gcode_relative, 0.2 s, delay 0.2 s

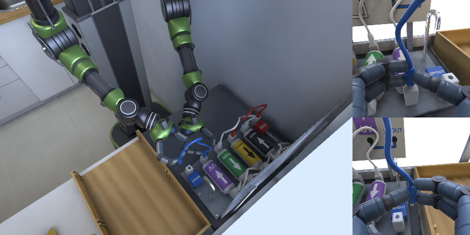R 544 -183 161, 94 -22 -28, -20 -98 8, 5, tips 0 -10 126, 12 12 130, -12 12 131. L 567 -88 96, 91 -33 -26, -37 -93 -10, 5, tips 0 10 126, 12 -12 131, -12 -13 132. Base. Camera 744 -357 808, -42 36 -83, 69 72 -4

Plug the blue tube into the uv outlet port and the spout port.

T1 G91 G1 X0.0 Y0.0 Z0.0 A0.0 B0.0 C0.0 S0.0
T2 G91 G1 X-0.4 Y0.2 Z-4.8 A0.0 B0.0 C0.0 S0.0
T2 M100 (thumb) 0.0 -3.0 -3.0
T2 M100 (index) 0.0 3.9 -2.7
T2 M100 (middle) 0.0 3.2 -2.6
